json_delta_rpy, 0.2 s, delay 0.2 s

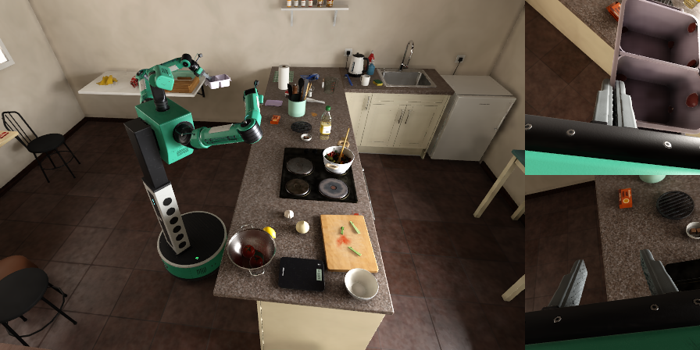R 592 -216 451, 60 50 -62, 64 -77 0, 64. L 586 304 471, 64 -27 -72, -30 -95 9, 2. Base. Camera -527 -1520 1305, 50 57 -65, 73 -68 -3

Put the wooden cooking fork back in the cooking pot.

{"left": {"grip": 0.00}, "base": {"forward": 22.6, "left": 13.9, "turn_left": -1.3}}
